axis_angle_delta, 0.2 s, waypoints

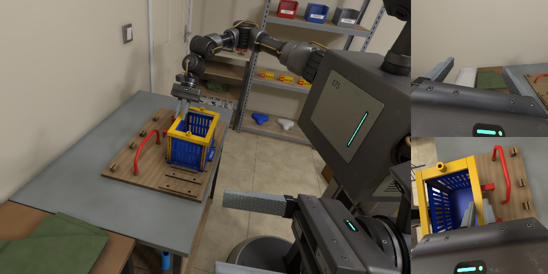R 549 -294 169, 22 53 -82, 95 -32 5, 17. L 509 377 448, 97 -24 -7, -25 -90 -36, 110. Base. Camera 569 507 653, -13 -80 -58, -99 9 11

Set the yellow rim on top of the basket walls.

right position: 0.1 0.0 -0.6; rotation: 0.35 0.94 0.02 0.1; gripper: 0.0
left position: -0.1 0.1 0.1
base: 0.0 0.0 0.0
